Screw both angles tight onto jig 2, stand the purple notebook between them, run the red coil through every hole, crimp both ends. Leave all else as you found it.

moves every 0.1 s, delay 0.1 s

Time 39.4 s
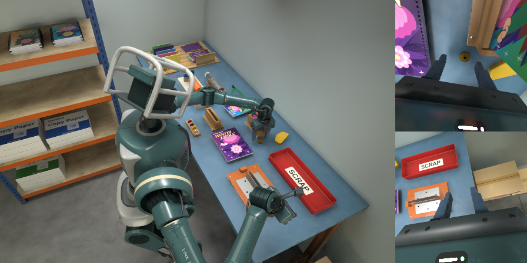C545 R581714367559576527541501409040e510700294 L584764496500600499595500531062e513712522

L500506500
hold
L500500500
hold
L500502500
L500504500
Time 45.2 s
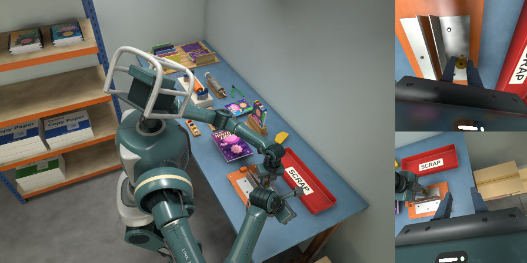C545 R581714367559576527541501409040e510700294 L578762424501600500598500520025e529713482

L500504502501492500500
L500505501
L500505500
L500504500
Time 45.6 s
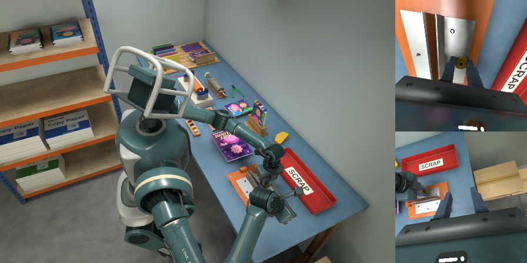C545 R581714367559576527541501409040e510700294 L578763425501600501595499530025e529714482

L500503500
hold
hold
L500503500500514500500
L500503500500530500500
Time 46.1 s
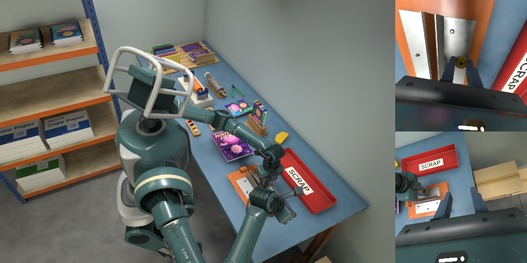C545 R581714367559576527541501409040e510700294 L578763425501600501597499524024e529714482

L500503500500545500500
L500503500500554500500
L501503500500559500500
L501503500500560500500
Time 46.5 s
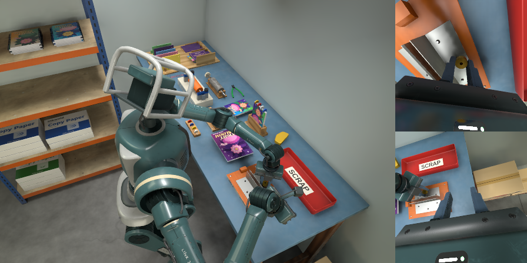C545 R581714367559576527541501409040e510700294 L578763425501600500589500454024e530711483

L501503500500560500500
L501503499500560500500
L501503499500560500500
L502503499500561500500e501497500
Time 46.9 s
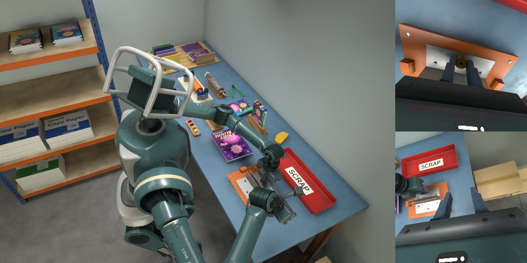C545 R581714367559576527541501409040e510700294 L578763425500600500523500403024e531708484

L502503499500561500500
L502503498500560500500
L502503498500560500500
L502503498500560500500
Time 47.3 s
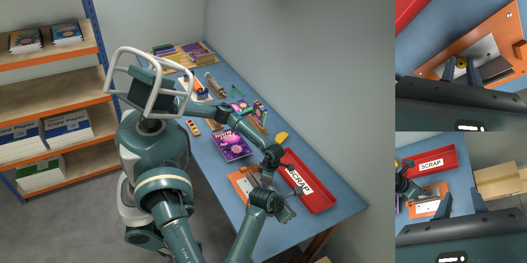C545 R581714367559576527541501409040e511700294 L578764426500600501441500419024e532705485

L502502497499560499500
L502502497499560500500
L502502497499561500500
L501502497499561500500
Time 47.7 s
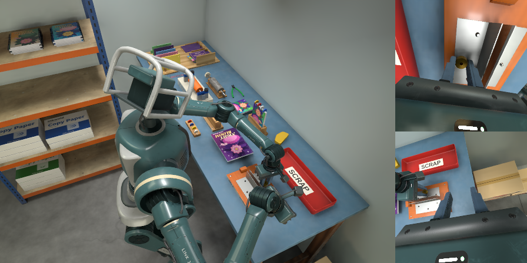C545 R581714367559576527541501409040e511700294 L578764426500600501400500491024e532703485

L501502497499561500500
L501502497499560500500
L501502497500560500500
L500502497500560500500
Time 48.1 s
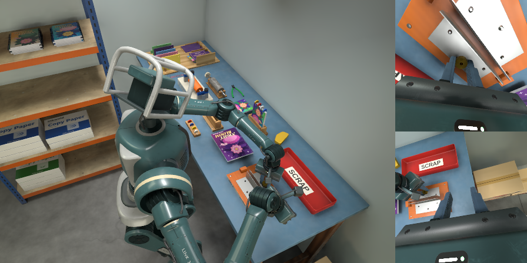C545 R581714367559576527541501409040e511700294 L578764426500600501428499570024e533701485

L500502497500561500500
L500502497500561500500
L500502497500560501500
L500502497500559501500
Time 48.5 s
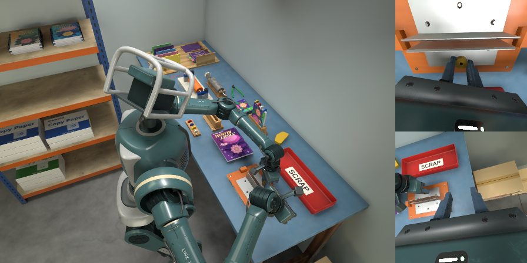C545 R581714367559576527541501409040e511700294 L578764426501600501506499600024e533699485

L500502498500554500500
L500502498500544500500
L500500498500526500500
L500498498500511500500
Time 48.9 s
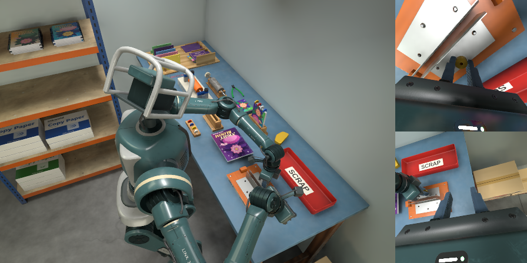C545 R581714367559576527541501409040e510700294 L578764426501600501561499579024e533698485

hold
hold
L500498499500491500510
L500499499500478500508
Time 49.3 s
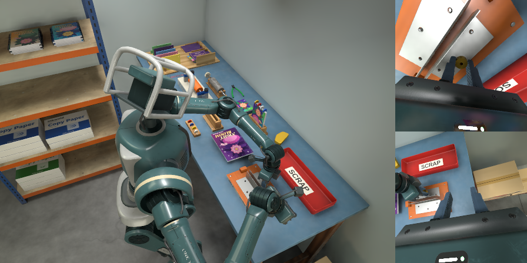C545 R581714367559576527541501409040e511700294 L578764425500600501559499580028e533698485

L500500499500462500500
L500502500500448500500
L500501501500441499500e499507500
L500501501500440499500
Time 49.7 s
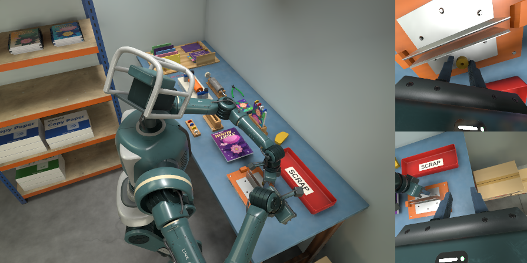C545 R581714367559576527541501409040e510700294 L578764425501600501496499600032e533699485

L499501500499440500500
L500501500499440500500
L500500500500439500500
L500500500500439500500
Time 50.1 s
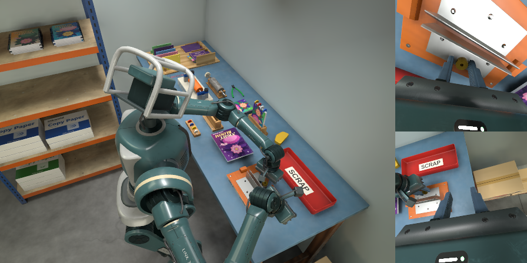C545 R581714367559576527541501409040e510700294 L578764425500600501421500561032e533701485

L500500500499440500500
L500500501499440500500
L500500501500440500500
L500500500500439500500
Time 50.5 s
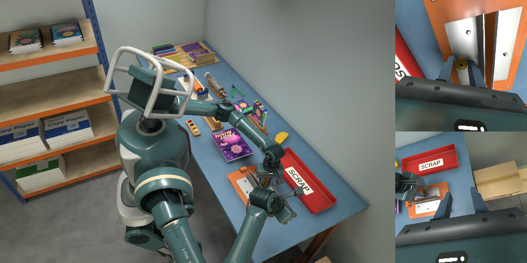C545 R581714367559576527541501409040e510700294 L578764426500600500402500479032e532703485

L500500499500439500500e498508499
L500501500500440500500
L500501500500440500500
L500500500500440500500
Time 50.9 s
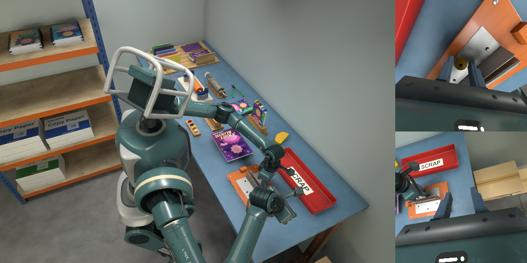C545 R581714367559576527541501409040e510700294 L578764425500600500454500411032e532706485

L499500500500440500500
L500500500500439500500
L500500500500439499500
L500500500500440500500
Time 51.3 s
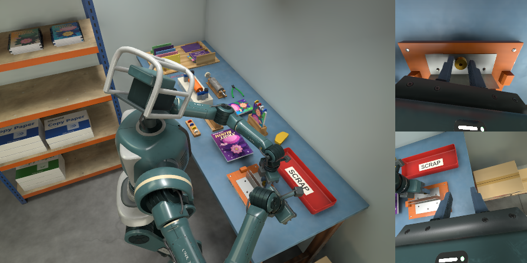C545 R581714367559576527541501409040e510700294 L578764425501600500539500408032e531708484

L500500500500440500500e496511497
L500500500500440500500
L500501500500440500500
L500501500500441500500
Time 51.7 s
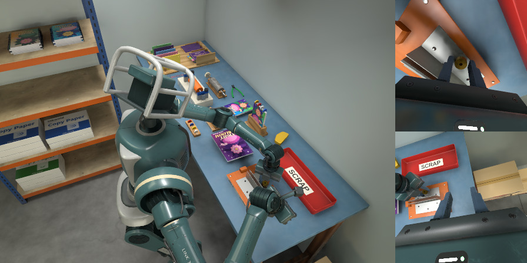C545 R581714367559576527541501409040e510700294 L578764425501600500595500470032e530712483

L500501500500447500500
L500500500500458500468
L500500500500483500500
L500500500500511500500
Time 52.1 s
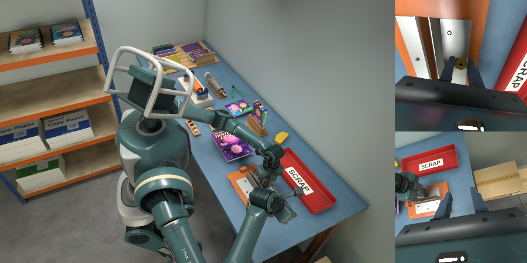C545 R581714367559576527541501409040e510700294 L578764425500600500597499526025e529715482

L500500500500536500500
L500500500500552500500
L500500500500559500500
L500500500500560500500
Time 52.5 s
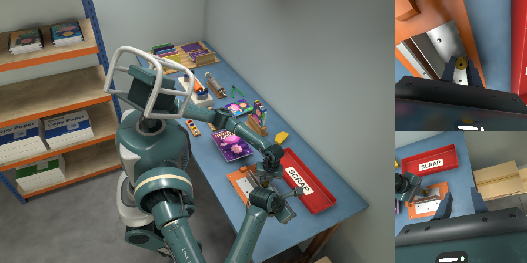C545 R581714367559576527541501409040e510700294 L578764425500600500592500461025e530712483

L501500500500559500500
L501500500500560500500
L501500499500560500500
L501499499500560500500
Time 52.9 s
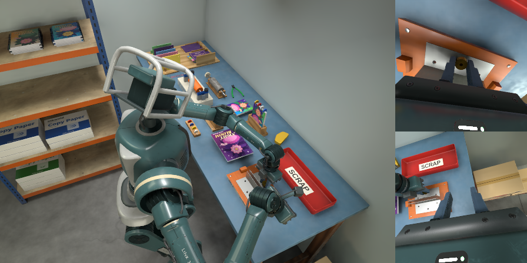C545 R581714367559576527541501409040e510700294 L578764425500600500531500405025e531708484

L501499499500560500500
L501499499500560499500
L501499499500560499500
L501499499500560500500
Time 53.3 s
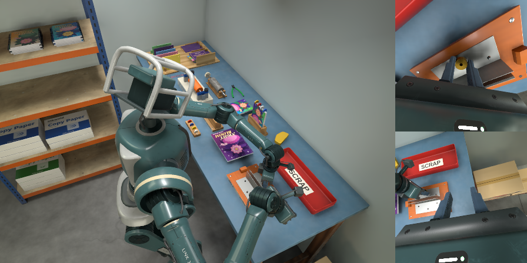C545 R581714367559576527541501409040e510700294 L578764426500600500447500415025e532705485

L501499499500560500500
L501499499500560499500
L501499499500560500500
L501499498500560500500
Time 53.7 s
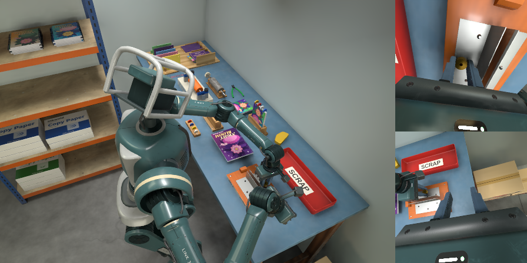C545 R581714367559576527541501409040e510700294 L578764426500600501401500485025e532703485

L501499498500560500500
L500499498500560500500
L500499498500560500500
L500499498500560500500
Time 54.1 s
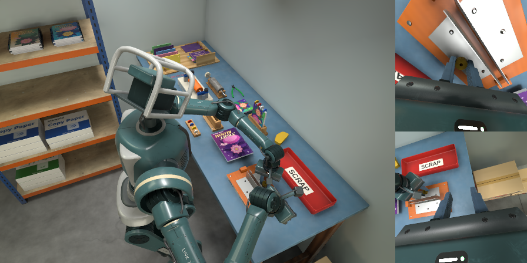C545 R581714367559576527541501409040e510700294 L578764426500600501425499566025e533701485

L500499498500560500500
L500499498500561500500
L500499499500561500500e500500500
L500499499500559500500
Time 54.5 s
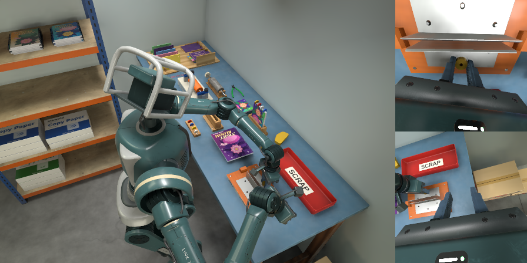C545 R581714367559576527541501409040e510700294 L578765426500600501502499600025e533699485

L500499499500555500500
L500499499501548500500
L500499499501529500500
L500499499500511500500
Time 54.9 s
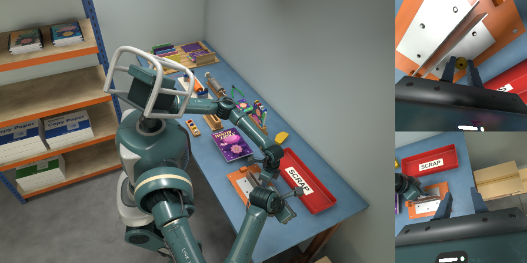C545 R581714367559576527541501409040e510700294 L578765426500600501562499579025e533699485

hold
hold
L500499499500490499510
L500499499500478499507
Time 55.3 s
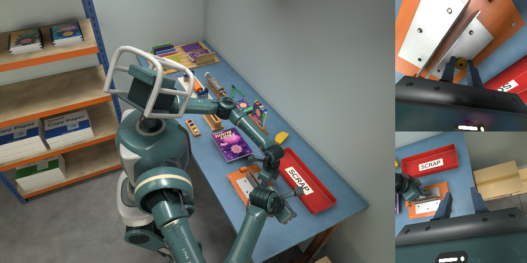C545 R581714367559576527541501409040e510700294 L578764425501600501559499580027e533699485

L500500500500462500500
L500501500499448500500
L500501500499441500500
L500500500500440500500
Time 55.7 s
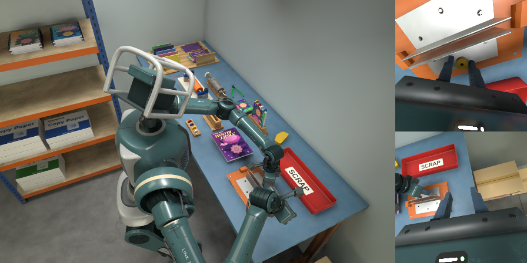C545 R581714367559576527541501409040e510700293 L578764425501600500496500600032e533700485

L500500501500440500500
L500500500500439500500
L500500500499439500500
L500500500499440500500
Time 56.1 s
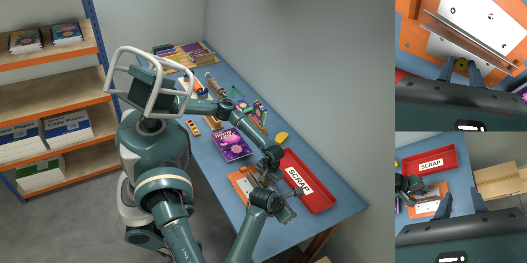C545 R581714367559576527541501409040e510700294 L578764425500600501421500561032e533701485

L500500501500440500500
L500500500500439500500e498508500
L500500499500439500500
L500501500500440500500
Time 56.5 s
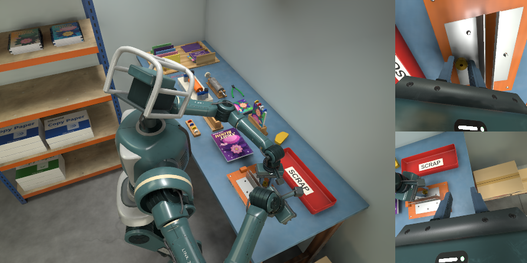C545 R581714367559576527541501409040e510700294 L578764425500600501402500478032e532704484

L500500500500440500500
L499500500500440500500
L500500500500440499500
L500500501500440499500
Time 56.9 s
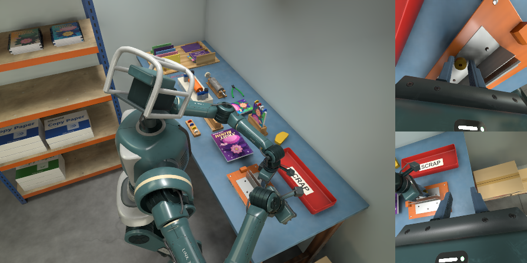C545 R581714367559576527541501409040e510700294 L578764425500600500454500411032e532706484

L500500500499439500500
L500500500499439500500
L500500500500440500500
L500500500500440500500e497510497
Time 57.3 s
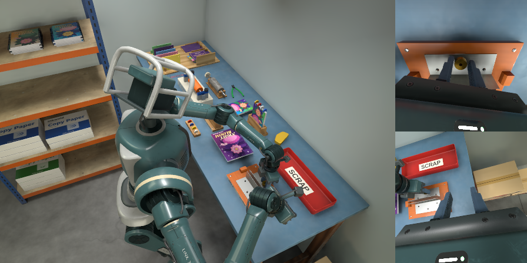C545 R581714367559576527541501409040e510700294 L578764425501600500539500408032e531708485

L500501500500440500500
L500501500500440500500
L500500500500439500500
L500500500500440500500
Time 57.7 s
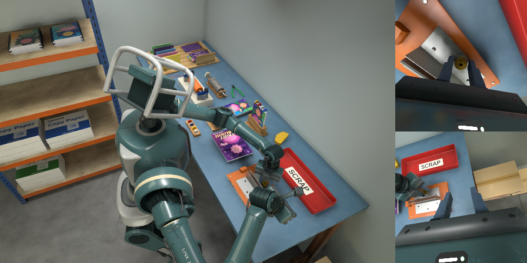C545 R581714367559576527541501409040e510700294 L578764425501600500596499470032e530712483

L500500500500447500500
L500500500500458500468
L500500501500484500500
L500501500500511500500
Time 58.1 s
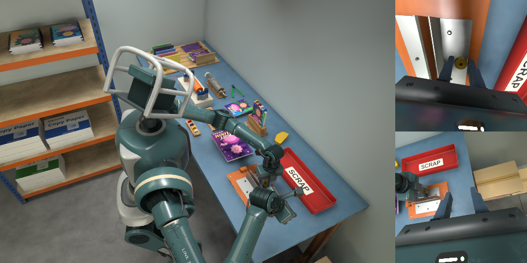C545 R581714367559576527541501409040e510700294 L578764425501600500597499526032e529714482

L500500500500536500500
L500500500500552500500
L500499500500558500500
L500500500500559500500
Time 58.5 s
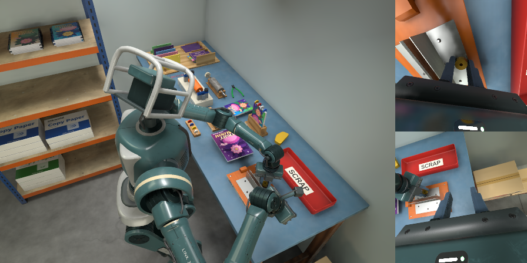C545 R581714367559576527541501409040e510700294 L578765425501600500592500462025e530711483

L501499500500560500500
L501499500500560500500
L501499500500560500500
L501499500500560500500
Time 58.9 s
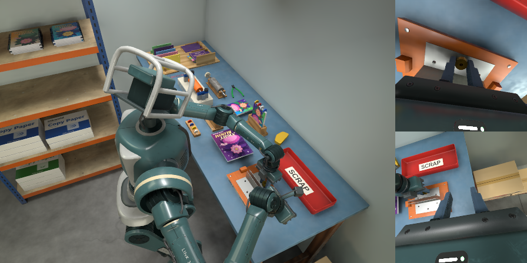C545 R581714367559576527541501409040e510700294 L578765425500600500531500405025e531708484

L501499499500560499500
L501499499500560499500
L501499499500560500500
L501499499500560500500
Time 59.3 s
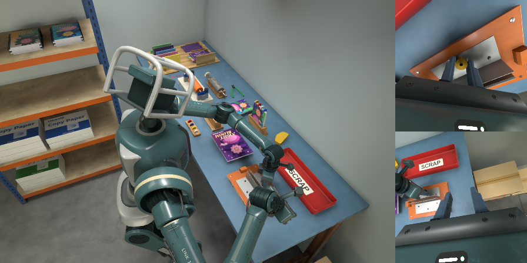C545 R581714367559576527541501409040e510700294 L578765426500600500447500415025e532705485

L501499499500560499500
L501499498500560499500e501498499
L501499498500560500500
L501499498500560500500
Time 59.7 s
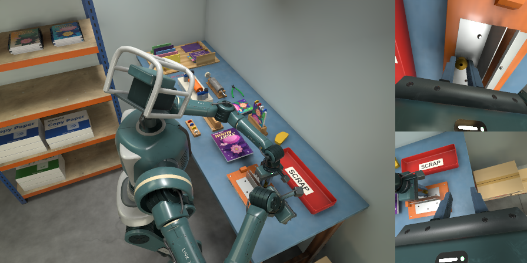C545 R581714367559576527541501409040e510700294 L578765426500600501401500485025e532703485

L501499498500560500500
L500499498500561500500
L500499498500561500500
L500499498500560500500
